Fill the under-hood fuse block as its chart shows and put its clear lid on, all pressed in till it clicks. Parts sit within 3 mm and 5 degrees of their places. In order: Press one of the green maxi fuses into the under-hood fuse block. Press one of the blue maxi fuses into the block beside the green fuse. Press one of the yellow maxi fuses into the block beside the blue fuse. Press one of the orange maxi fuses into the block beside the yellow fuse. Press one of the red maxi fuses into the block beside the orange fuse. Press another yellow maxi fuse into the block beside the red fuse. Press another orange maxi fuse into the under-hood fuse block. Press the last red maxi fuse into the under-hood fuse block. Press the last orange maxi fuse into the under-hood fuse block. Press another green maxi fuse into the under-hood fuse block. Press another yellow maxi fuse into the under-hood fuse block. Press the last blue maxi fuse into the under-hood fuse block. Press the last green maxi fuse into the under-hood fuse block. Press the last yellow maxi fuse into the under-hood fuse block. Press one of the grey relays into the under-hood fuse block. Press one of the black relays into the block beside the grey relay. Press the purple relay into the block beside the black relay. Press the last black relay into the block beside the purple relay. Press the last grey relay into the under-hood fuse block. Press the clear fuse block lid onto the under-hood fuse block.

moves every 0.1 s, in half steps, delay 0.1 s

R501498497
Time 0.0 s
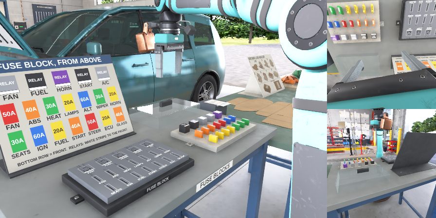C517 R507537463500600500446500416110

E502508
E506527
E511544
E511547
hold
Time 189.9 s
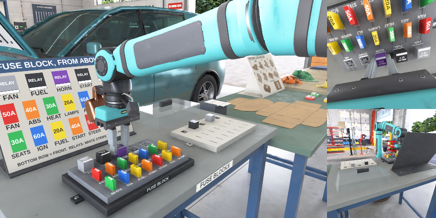C517 R472581408500600500431500428026

hold
R503492500500500500515
hold
hold
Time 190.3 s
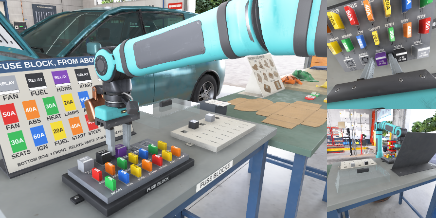C517 R472580408500600500431500428041

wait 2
R500496497
R501494499
R503480500
R508466506
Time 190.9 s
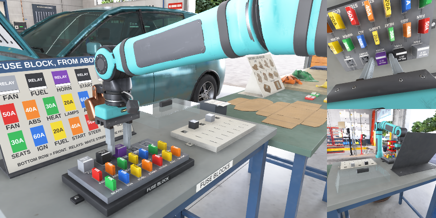C517 R472579408500600500431500428041

R523456525
R544456546
R568466571
R584478588
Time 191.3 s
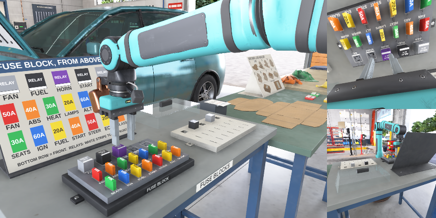C517 R476574412500600500431500428041

R595490600
R598494606
R599496607
R601498606
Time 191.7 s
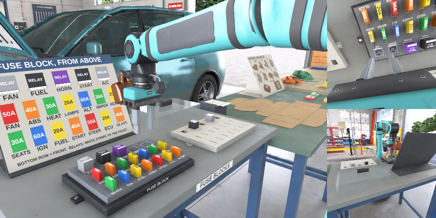C517 R489572427500600499431499428041

R601498606
R601498606
R601498606
R601498606
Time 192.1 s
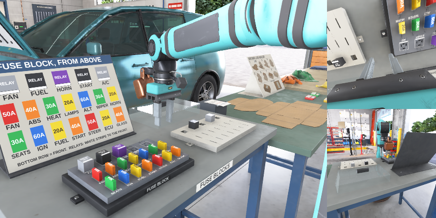C517 R504572443499600499431499428041

R601498606
R599500604
R594504598
R584510588
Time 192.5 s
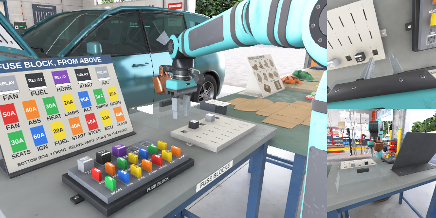C517 R519572460499600499431499428041

R568516571
R551520554
R532522533
R518520519
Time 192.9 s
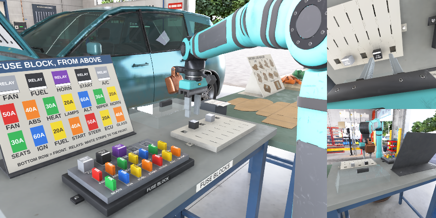C517 R530575471500600499431499428041

hold
R504506502
hold
hold
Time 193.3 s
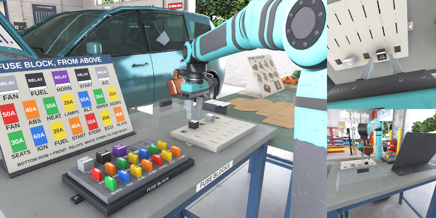C517 R531577473500600500431500428041

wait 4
R499496496
hold
hold
R502514496
R502532496
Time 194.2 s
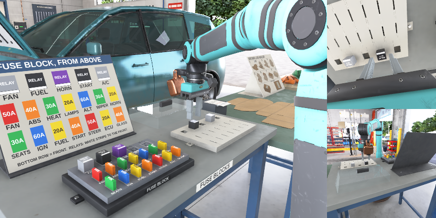C517 R531577473500600500431500428041

R500540497
R500538497
R500526497
R501516499
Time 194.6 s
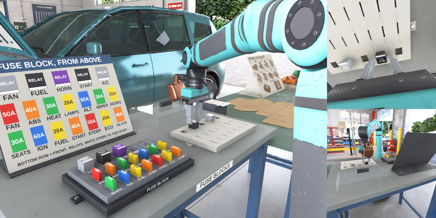C517 R531582472500600500431500428041

R501506499
hold
hold
R500498497500500500460
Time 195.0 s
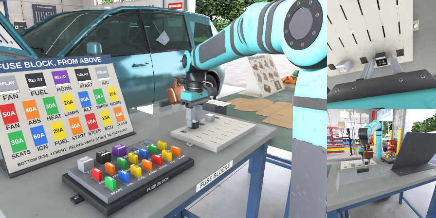C517 R531585473500600500431500428041

R500498497500500500460
R500498497500500500465
hold
R500496497
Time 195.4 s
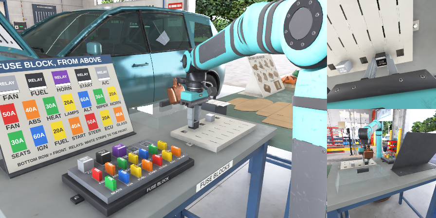C517 R531585472500600500431500428026

hold
R500486497
R500468497
R496444493
R489422483
R470416462
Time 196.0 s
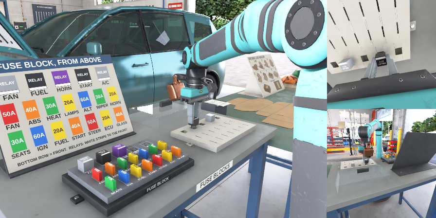C517 R531580472500600500431500428026

R445424434
R419444409
R404466390
R397484383
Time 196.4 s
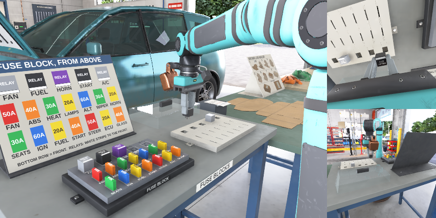C517 R522570463500600500431500428026

R394494380
R394496377
R394498377
R394498377
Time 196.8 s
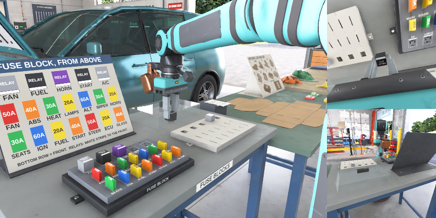C517 R506568445501600500431501428026

R393500378
R398504384
R408512394
R424524412
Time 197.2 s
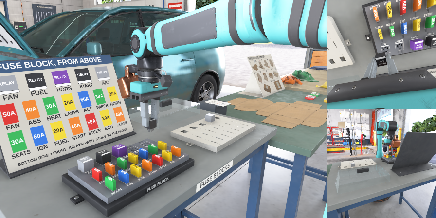C517 R490569428501600500431501427026

R444534435
R463536458
R481532477
R492522488
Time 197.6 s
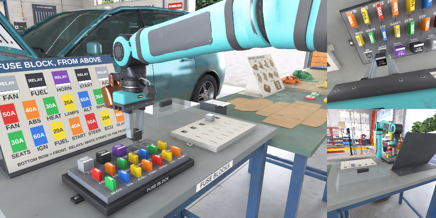C517 R481574418500600500431500428026

hold
hold
hold
hold
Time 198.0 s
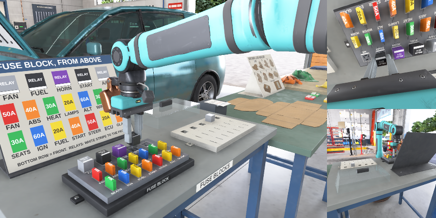C517 R481576417500600500431500428026

hold
hold
hold
R503498500
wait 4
R501502499
R501508499
R501514499
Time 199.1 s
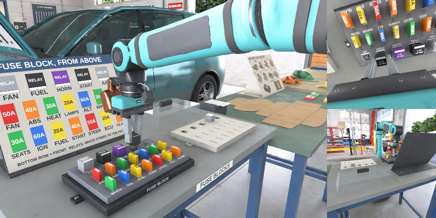C517 R481576417500600500431500428026

R500518497
R500524497
R500528497
R501536499
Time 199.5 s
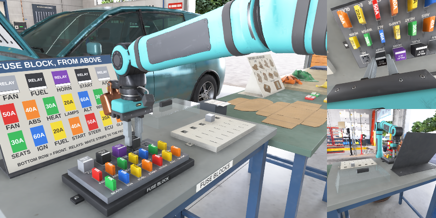C517 R481579417500600500431500428026

R501540499
R501540499500500500500
R501528499
R501512499
